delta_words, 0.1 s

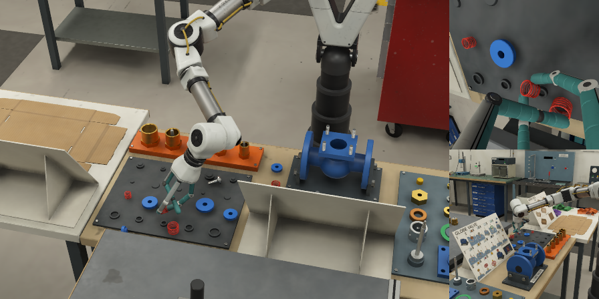R -207 1405 1405, -48 88 0, 59 32 -74, 47, tips 0 54 154, 16 8 200, -16 8 200. Base. Camera 1445, -1 65 76, 100 2 0

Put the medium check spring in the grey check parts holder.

R right 6 down 2 away 9 tipaway 8 ccw 6 tipleft 2 close 15t500500500i492498497m508499498 B500500500
